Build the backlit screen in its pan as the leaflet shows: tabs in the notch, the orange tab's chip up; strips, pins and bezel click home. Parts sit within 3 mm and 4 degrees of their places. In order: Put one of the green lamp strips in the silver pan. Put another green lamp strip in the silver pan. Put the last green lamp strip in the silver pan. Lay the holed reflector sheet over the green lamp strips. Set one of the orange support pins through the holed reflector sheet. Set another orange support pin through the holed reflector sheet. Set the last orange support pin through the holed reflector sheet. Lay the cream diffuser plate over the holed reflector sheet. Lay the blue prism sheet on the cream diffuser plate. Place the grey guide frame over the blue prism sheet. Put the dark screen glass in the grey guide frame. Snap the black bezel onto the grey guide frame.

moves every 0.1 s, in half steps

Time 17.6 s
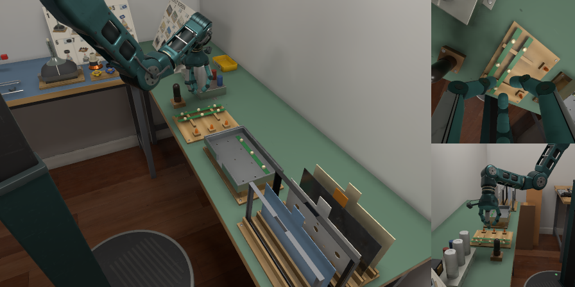C540 R482634491506599488545486412026t500479652i518511652m481511653e449585430

R500552500e500544500
R500548500e500542500
R500540500e500540500
R500538500e500540500
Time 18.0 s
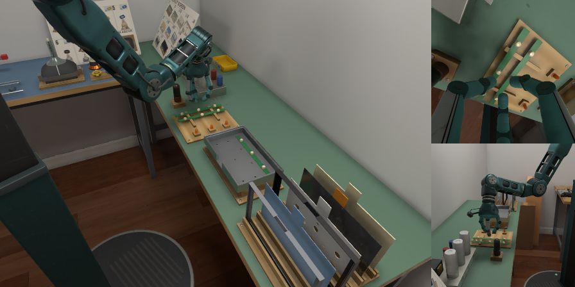C540 R482644491506599488545486412026t500479652i518511652m481511653e449595430

R500540500e500540500
R500538500e502540501
R500528500e501540503
Re501526503
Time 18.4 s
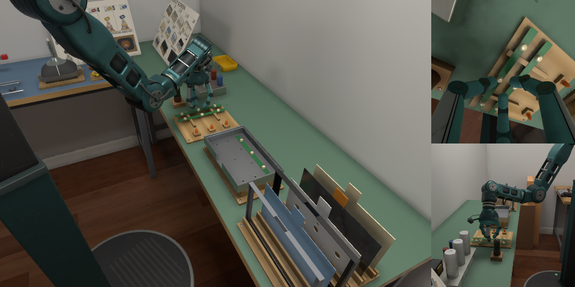C540 R482651491506599488545486412026t500479652i518511652m481511653e449603430

hold
hold
hold
hold
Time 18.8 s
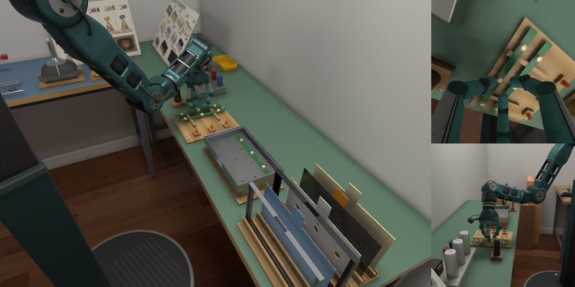C540 R482650491506599488545486412026t500479652i518511652m481511653e449604430

R500510500500502500500
R500518500500504500500
R500522500500506500500
R500522500t500502500i498499500m503498499
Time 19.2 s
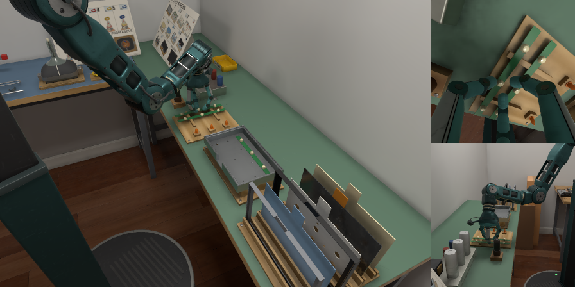C540 R482654491505599487542486410026t500479652i518511652m481511653e449605430

R500516500t500504500i496498500m505497499
Rm505497500
R500502500500498500500t500504500i496498500m504498500
Rt500499500i496497500m504498500
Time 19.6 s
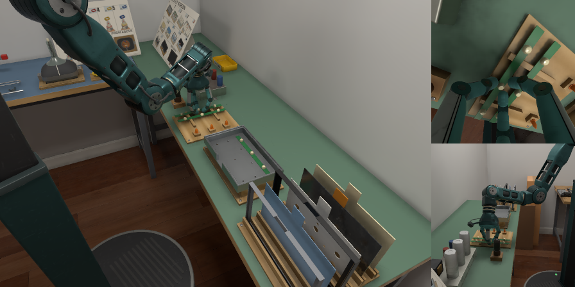C540 R482655491505599487543486411019t500482653i515509653m486508653e448605429

R500502500500498500500i495497500m505497500
Ri495497500
R500502500500498500500i494497500m505497500
Ri494496499m506497499
